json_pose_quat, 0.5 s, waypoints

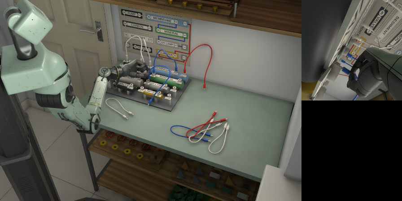R 591 441 132, 81 -57 -11, 58 81 3, 0, tips 22 51 130, 24 68 132, 8 54 76, -13 52 68. Base. Camera 150 -1047 1249, 21 73 -65, 95 -32 -4
{"arm": {"position": [0.591, 0.441, 0.132], "rotation": [0.637, 0.236, 0.708, -0.193], "gripper": 0.000, "thumb": [0.022, 0.051, 0.130], "index": [0.024, 0.068, 0.132], "middle": [0.008, 0.054, 0.076], "ring": [-0.013, 0.052, 0.068]}, "base": [0.000, 0.000, 0.000]}

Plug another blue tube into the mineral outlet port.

{"arm": {"position": [0.586, 0.443, 0.128], "rotation": [0.540, 0.311, 0.760, -0.183], "thumb": [0.026, 0.076, 0.112], "index": [0.029, 0.044, 0.115], "ring": [-0.013, 0.052, 0.069]}}
